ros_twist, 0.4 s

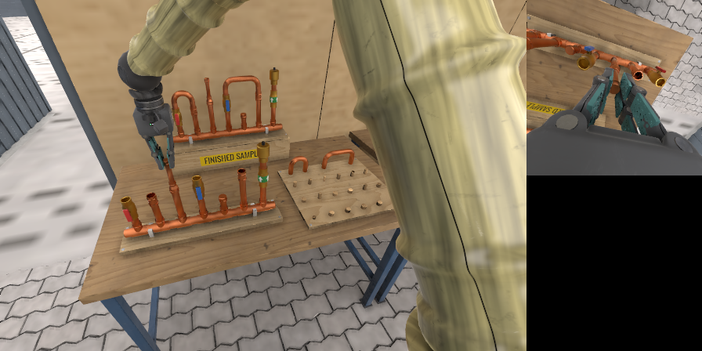R 746 105 285, 0 0 -100, -3 100 0, 15. Base. Head -14 37. Camera 135 -21 651, 78 -19 -60, -24 -97 0

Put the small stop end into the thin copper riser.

twist: {linear: {x: 0.000, y: 0.000, z: -0.025}, angular: {x: 0.00, y: 0.00, z: 0.00}}
gripper: {position: 0.000}
cmd_vel: {linear: {x: 0.000, y: 0.000}, angular: {z: 0.000}}
head: {pan: 0.00, tilt: 0.00}
